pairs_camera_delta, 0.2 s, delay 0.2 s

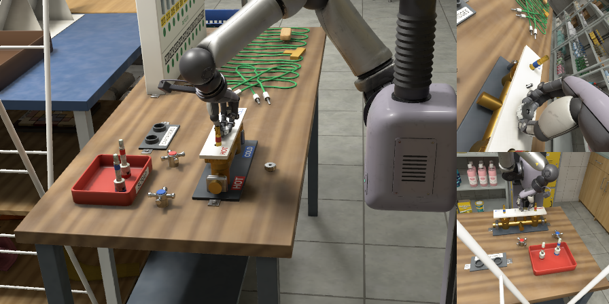R -12 -49 1420, 6 89 44, 49 -41 77, 17, tips 7 24 104, 21 54 105, 6 54 105, -8 36 47. Base. Camera 1495, -6 -89 -44

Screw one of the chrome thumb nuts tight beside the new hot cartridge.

position x=-1 y=+0 z=+0 rotation rx=+0.4 ry=+7.7 rz=+3.8 grip=-15 thumb thumb_x=+12 thumb_y=+20 thumb_z=-7 index index_x=-2 index_y=-9 index_z=-3 middle middle_x=-1 middle_y=-9 middle_z=-4 ring ring_x=+0 ring_y=-1 ring_z=+1 | base forward=+0 left=+0 turn_left=+0.0
